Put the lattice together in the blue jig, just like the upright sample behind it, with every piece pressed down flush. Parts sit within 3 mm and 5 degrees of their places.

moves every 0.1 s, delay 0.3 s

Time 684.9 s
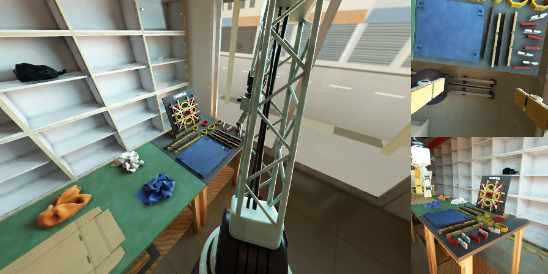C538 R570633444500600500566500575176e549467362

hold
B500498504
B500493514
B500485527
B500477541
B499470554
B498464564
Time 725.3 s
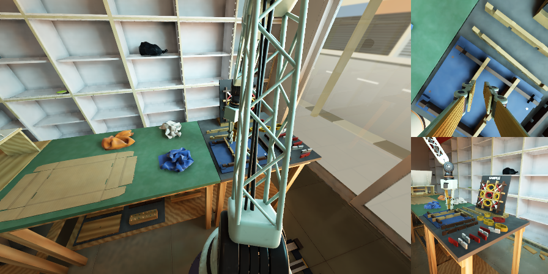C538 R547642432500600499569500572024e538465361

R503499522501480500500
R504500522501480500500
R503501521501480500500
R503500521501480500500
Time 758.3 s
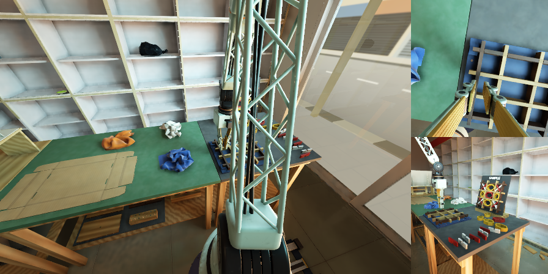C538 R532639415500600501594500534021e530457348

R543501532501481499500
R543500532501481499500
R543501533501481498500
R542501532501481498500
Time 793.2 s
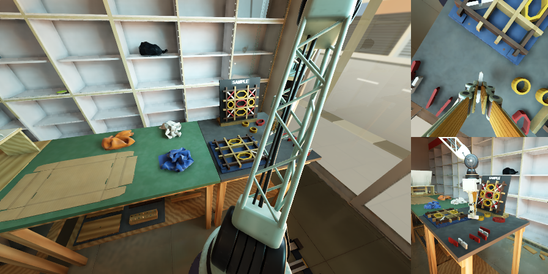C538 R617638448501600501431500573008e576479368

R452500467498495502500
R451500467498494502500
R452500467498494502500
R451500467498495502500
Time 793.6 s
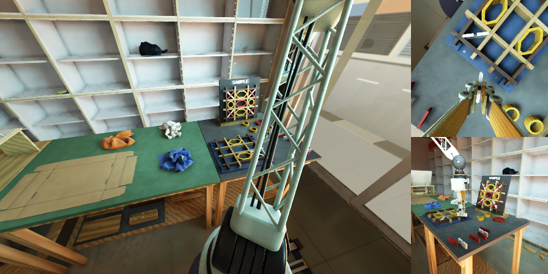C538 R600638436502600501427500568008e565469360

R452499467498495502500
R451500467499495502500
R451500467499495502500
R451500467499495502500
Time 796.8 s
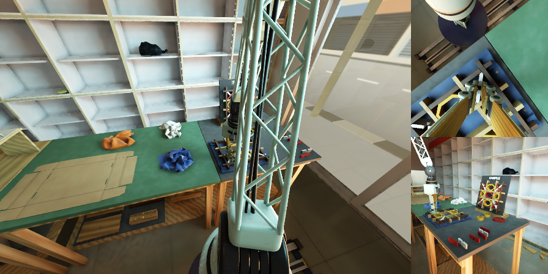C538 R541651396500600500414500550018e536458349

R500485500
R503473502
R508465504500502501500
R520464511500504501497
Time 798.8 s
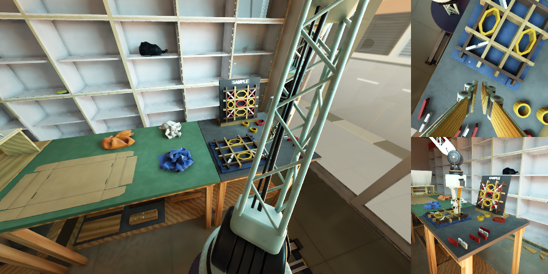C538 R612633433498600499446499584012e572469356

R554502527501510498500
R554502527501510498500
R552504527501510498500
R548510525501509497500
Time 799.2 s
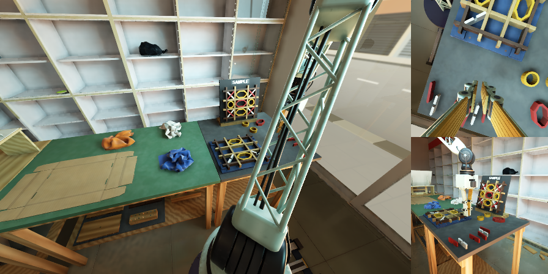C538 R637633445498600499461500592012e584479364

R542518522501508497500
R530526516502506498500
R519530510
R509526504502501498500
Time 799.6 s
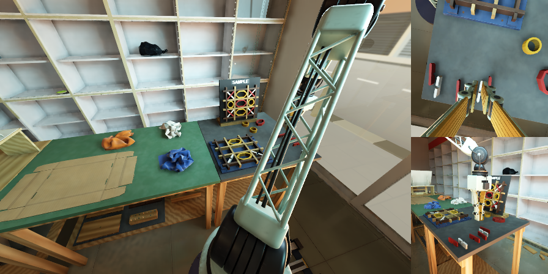C538 R655637455498600498472501596012e596492372

R503518502
R500509500
hold
hold
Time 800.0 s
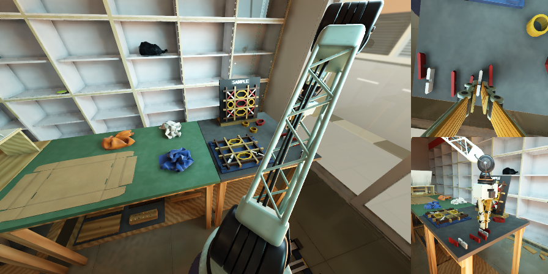C538 R659646457499600499474500597012e601499376

hold
R500500500500501500500
hold
R501500500
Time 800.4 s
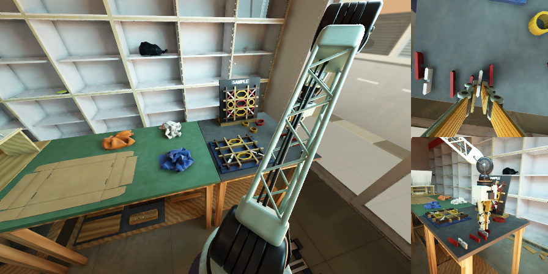C538 R659647457500600500474500597012e601498376

hold
hold
hold
R500503499
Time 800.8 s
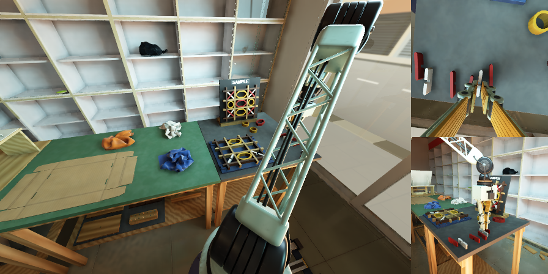C538 R659647457500600500475500597012e601498376

R499507499
R499511500
R500512501
R500511500
R500507500
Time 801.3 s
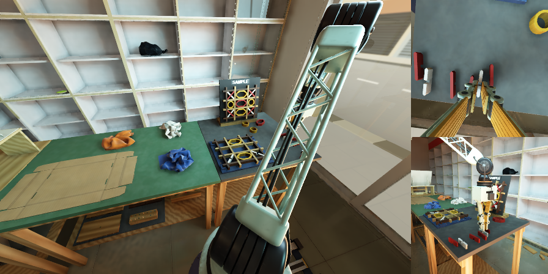C538 R659648457500600500475500597012e601499377

R500503500
hold
R500500500500500500488
hold
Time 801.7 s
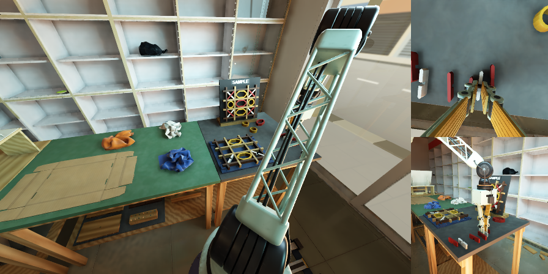C538 R659652457500600500475500597012e602501378

hold
hold
R500499499
R500494499
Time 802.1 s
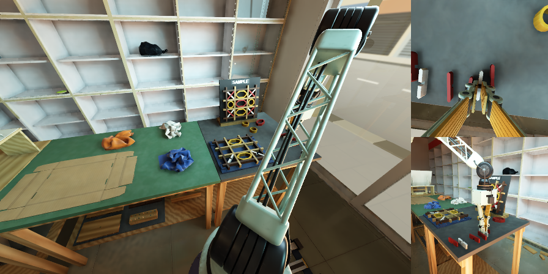C538 R659652457500600500475500597008e602501378

R499486500
R495474499500501500500
R489466498500502500500
R475469495499504500500
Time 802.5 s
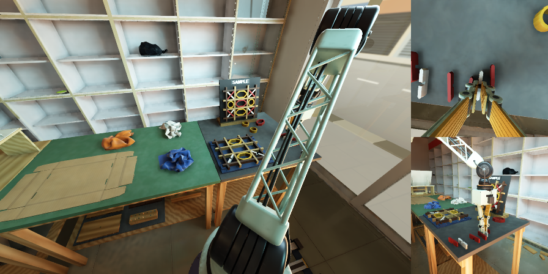C538 R659651456500600500475500597008e601499377

R460479492499507500500
R449490489499509500500
R443495488499510501500
R442499488499510502500
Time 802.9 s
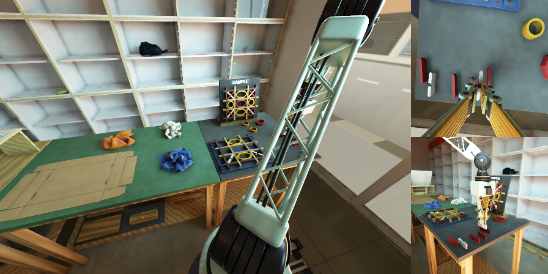C538 R652639455500600501479499598008e593490372

R442500489499510502500
R442499488499510502500
R443500488499510502500
R443500488499510502500
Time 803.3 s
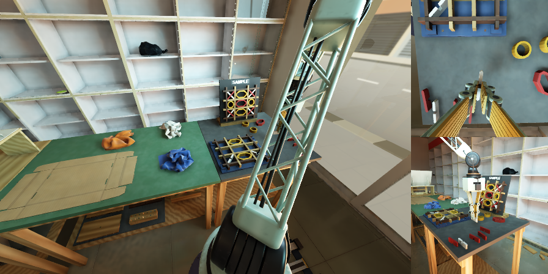C538 R629637450501600501493499600008e579479368

R443500488499510502500
R442499489499510502500
R442500488499510502500
R443500488499510502500
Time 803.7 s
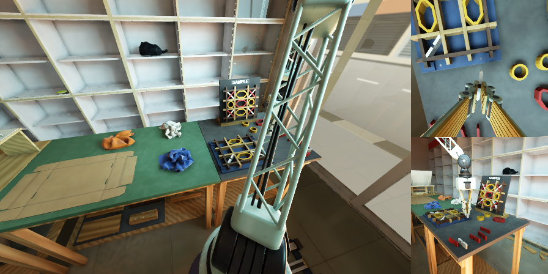C538 R602637445502600501510499599008e566472364

R443500488499510502500
R443500489499510502500
R442501489499510502500
R442500489499510503500
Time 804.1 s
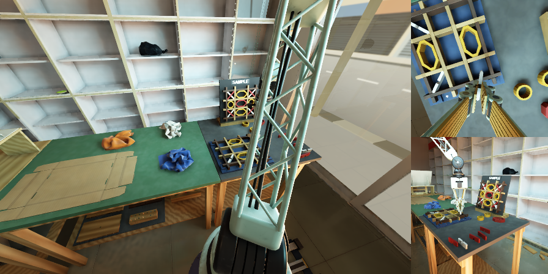C538 R581637440502600501523499597008e553467361

R442500488499510503500
R444501488499510502500
R445502489499509502500
R452505491500508502500
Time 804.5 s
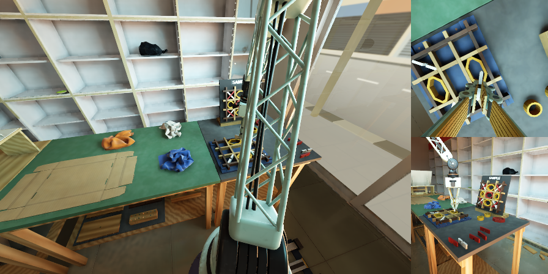C538 R558637435502600500537499593008e541463358

R462510493500506503500
R477512496500504503500
R489511499
R497507500
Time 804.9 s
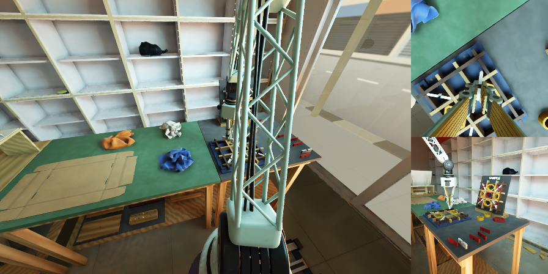C538 R536638431502600500548499588008e531462357

hold
hold
hold
R500502501
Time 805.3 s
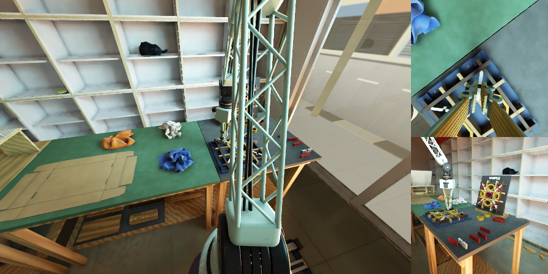C538 R532642430500600500550500586008e530463359

R500503501
R500506501
R500508500
R500513500
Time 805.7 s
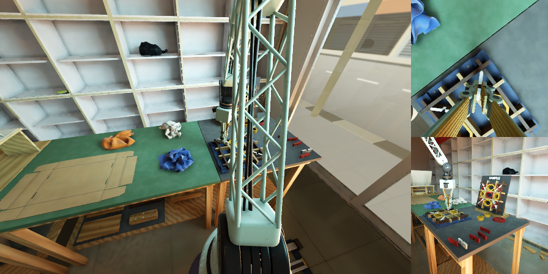C538 R532643430500600500550500586008e530464359

R500515500
R500514500
R500510500
R500506500
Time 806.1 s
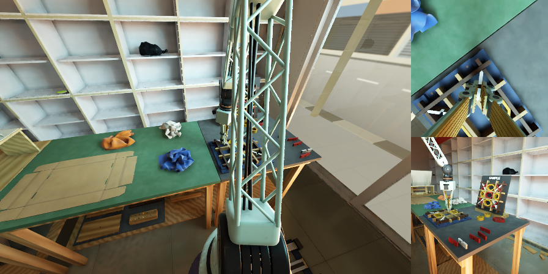C538 R532648430500600500550500586008e530466363

hold
hold
R500503500500500500510
R500503500500500500507
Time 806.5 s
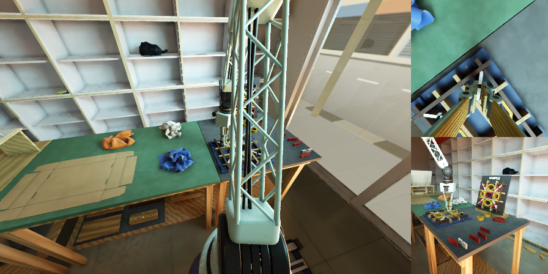C538 R532649430500600500550500586008e530467364

hold
hold
hold
hold
R500497500
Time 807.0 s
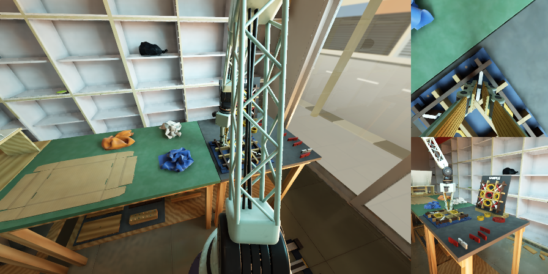C538 R532650430500600500550500586015e530467365

R500491500
R504481499500502500500
R510472499500505500500
R520472499500510500497
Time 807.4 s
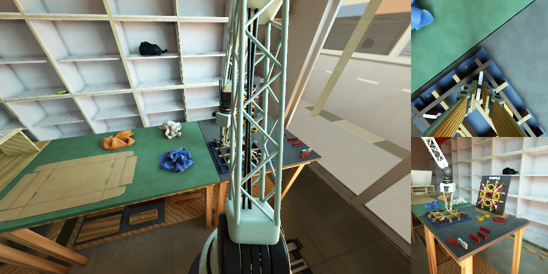C538 R532648430500600500550500586015e530466364

R530481498499514500500
R538491497499518500500
R540497497499519500500
R540500496500519499500
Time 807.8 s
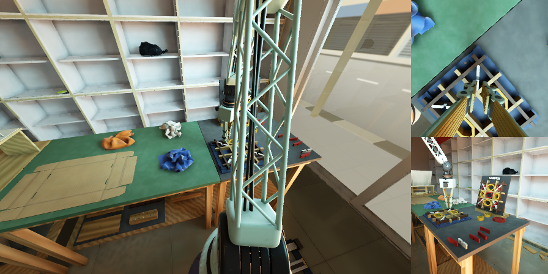C538 R541638430499600500563500577012e534462356

R540501497500519499500
R541500496500520499500
R541500497499520499500
R540501496499519498500
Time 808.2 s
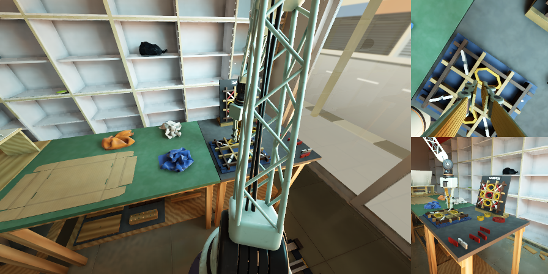C538 R556638428499600501580501560012e543462355

R540501497499519498500
R540501496500519498500
R541500497500519498500
R540500497500519498500
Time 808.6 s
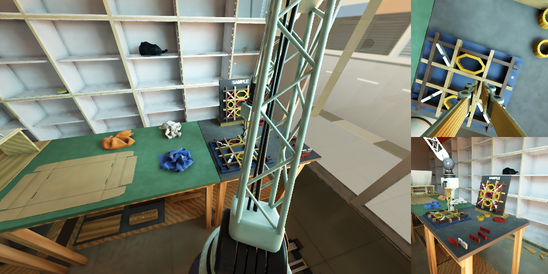C538 R573638427498600500594501535012e552463354

R541500497500520499500
R540500496500520499500
R540500496499519498500
R540500497499519498500
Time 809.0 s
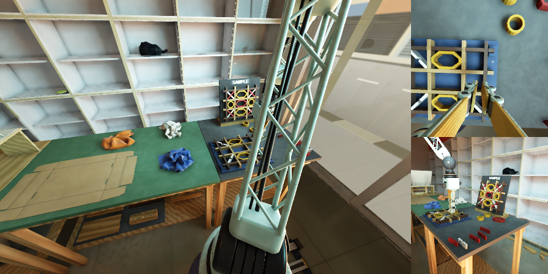C538 R592638425498600500600502504012e561464354

R541501497500519498500
R541500497500519498500
R540500497500519498500
R540500497500519499500
